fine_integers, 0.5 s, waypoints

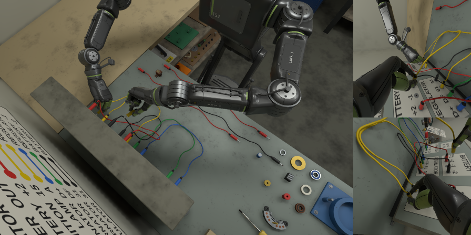R 673 -227 84, 61 -3 -80, 5 100 1, 1, tips 14 36 124, 16 59 125, 7 44 66, -10 43 58, -22 41 53. L 615 -41 219, 71 -19 -68, 25 97 -1, 0, tips 15 -37 125, 15 -59 126, 7 -44 65, -10 -42 58, -21 -41 53. Base. Camera 732 302 922, -26 -27 -93, -64 77 -5
67311,-22656,8350,674,24901,-134,56,1411,3613,12426,1618,5919,12505,664,4420,6551,-1013,4267,5783,-2176,4102,5250,61460,-4094,21866,2918,23030,-1358,4,1466,-3662,12493,1545,-5941,12648,683,-4391,6541,-988,-4229,5810,-2125,-4081,5270,0,0,0

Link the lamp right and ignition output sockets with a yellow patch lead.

67661,-22776,8248,670,24906,-135,0,1514,4312,12226,1718,5216,12303,661,4424,6570,-1021,4277,5724,-2141,4148,5205,61447,-4096,21877,2920,23035,-1362,51,1529,-4533,12224,1705,-5014,12353,679,-4393,6555,-997,-4226,5799,-2087,-4083,5287,-14,-7,1
